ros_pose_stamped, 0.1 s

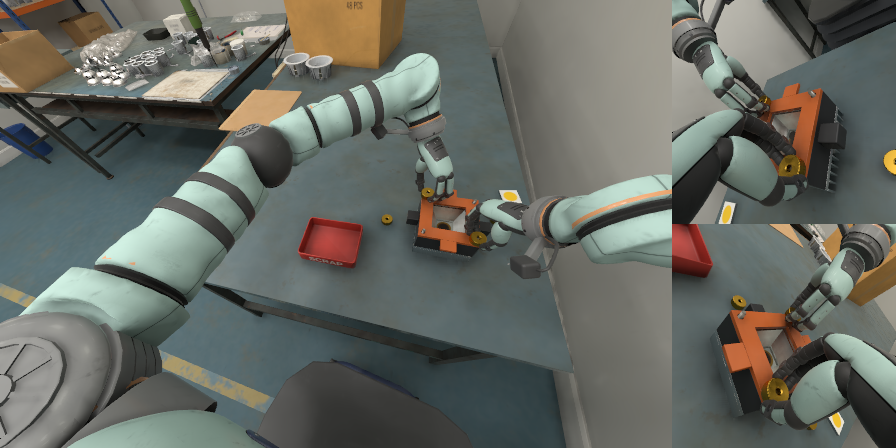R 489 -97 85, -1 0 -100, 81 59 -1, 20, tips 12 23 104, 18 56 105, 4 55 104. L 573 6 86, 0 0 -100, 61 80 0, 20, tips 13 -23 104, 18 -56 105, 3 -56 104. Base. Camera 215 31 464, 49 29 -82, 36 -92 -11
right_pose: {position: {x: 0.4886, y: -0.0973, z: 0.0852}, orientation: {x: -0.455, y: -0.891, z: 0.002, w: 0.003}}
right_gripper: {position: 0.0198}
right_thumb: {thumb_x: 0.0120, thumb_y: 0.0230, thumb_z: 0.1040}
right_index: {index_x: 0.0175, index_y: 0.0556, index_z: 0.1048}
right_middle: {middle_x: 0.0035, middle_y: 0.0552, middle_z: 0.1041}
left_pose: {position: {x: 0.5731, y: 0.0059, z: 0.0857}, orientation: {x: -0.320, y: -0.947, z: -0.002, w: 0.001}}
left_gripper: {position: 0.0202}
left_thumb: {thumb_x: 0.0133, thumb_y: -0.0232, thumb_z: 0.1037}
left_index: {index_x: 0.0182, index_y: -0.0555, index_z: 0.1048}
left_middle: {middle_x: 0.0035, middle_y: -0.0565, middle_z: 0.1043}
base: {forward: 0.0000, left: 0.0000, turn_left: 0.000}

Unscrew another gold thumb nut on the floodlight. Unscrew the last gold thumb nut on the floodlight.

right_pose: {position: {x: 0.4890, y: -0.0983, z: 0.0847}, orientation: {x: -0.282, y: -0.959, z: 0.002, w: 0.003}}
right_gripper: {position: 0.0041}
right_thumb: {thumb_x: 0.0151, thumb_y: 0.0422, thumb_z: 0.0973}
right_index: {index_x: 0.0171, index_y: 0.0434, index_z: 0.1009}
right_middle: {middle_x: 0.0036, middle_y: 0.0509, middle_z: 0.1028}
left_pose: {position: {x: 0.5732, y: 0.0048, z: 0.0860}, orientation: {x: -0.124, y: -0.992, z: -0.001, w: 0.002}}
left_gripper: {position: 0.0051}
left_thumb: {thumb_x: 0.0142, thumb_y: -0.0378, thumb_z: 0.0992}
left_index: {index_x: 0.0173, index_y: -0.0460, index_z: 0.1021}
left_middle: {middle_x: 0.0036, middle_y: -0.0539, middle_z: 0.1034}
base: {forward: 0.0000, left: -0.0001, turn_left: 0.000}
